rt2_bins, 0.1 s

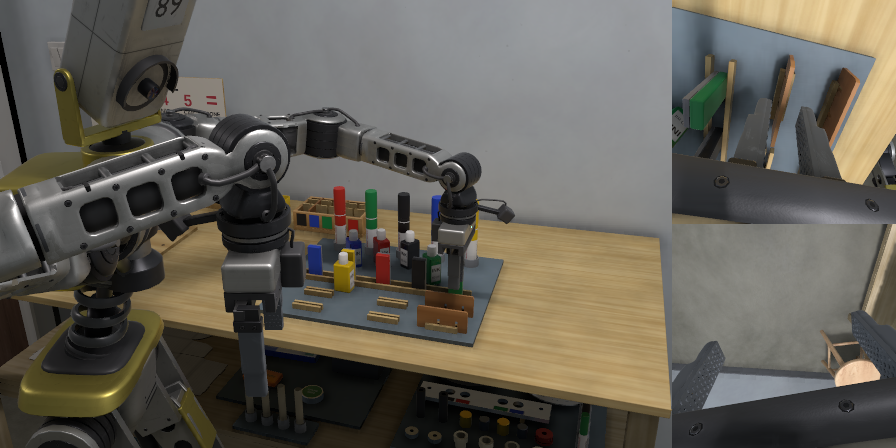R 301 -364 1127, 0 0 -100, 0 100 0, 110. L 556 222 906, 0 0 -100, -30 -95 0, 23. Base. Camera 423 -987 1524, -7 92 -38, 100 6 -4

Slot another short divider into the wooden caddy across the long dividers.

0 128 128 128 128 128 128 0 128 129 125 128 128 128 202 128 128 128
